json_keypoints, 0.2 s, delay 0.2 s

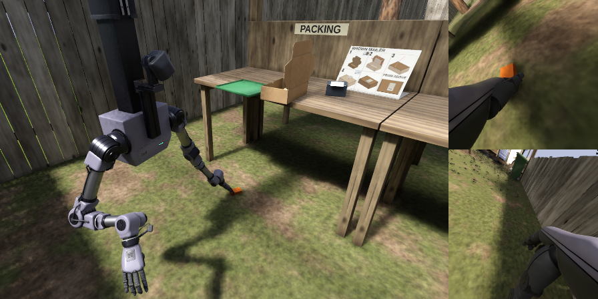R 361 -407 429, 7 1 -100, 74 -68 5, 96, tips 15 -12 123, 26 105 124, 5 106 125, -16 106 122, -40 102 103. L 145 566 49, -9 -29 -95, -27 -91 31, 27, tips 55 -104 75, 30 -140 101, 5 -152 103, -20 -144 98, -44 -123 85. Base. Camera 976 -760 1332, -46 75 -48, 86 51 -3
{"right": {"points": [352.4, -408.0, 548.4, 318.4, -368.3, 425.9, 403.8, -446.6, 431.7], "thumb": [15.0, -12.1, 123.1], "index": [25.9, 105.4, 124.4], "middle": [5.0, 106.3, 125.3], "ring": [-16.1, 106.2, 121.7], "little": [-39.7, 102.0, 103.2]}, "left": {"points": [155.1, 601.2, 163.7, 138.3, 544.6, 56.6, 151.2, 587.6, 42.2], "thumb": [55.4, -104.0, 74.5], "index": [29.9, -140.0, 101.1], "middle": [5.0, -152.2, 103.1], "ring": [-20.1, -144.3, 97.6], "little": [-44.5, -122.9, 84.7]}, "base": [0.0, 0.0, 0.000]}

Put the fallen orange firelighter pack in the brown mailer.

{"right": {"points": [351.8, -410.3, 548.9, 317.8, -370.7, 426.3, 403.2, -449.0, 432.2], "thumb": [15.0, -12.0, 123.1]}, "left": {"points": [150.9, 584.8, 159.6, 135.3, 531.7, 51.9, 144.0, 561.0, 41.1], "thumb": [55.6, -103.9, 74.6], "index": [29.9, -142.9, 97.2], "middle": [5.0, -142.7, 112.5], "ring": [-19.6, -144.3, 97.5], "little": [-44.3, -124.0, 83.9]}, "base": [-0.1, 0.0, 0.000]}
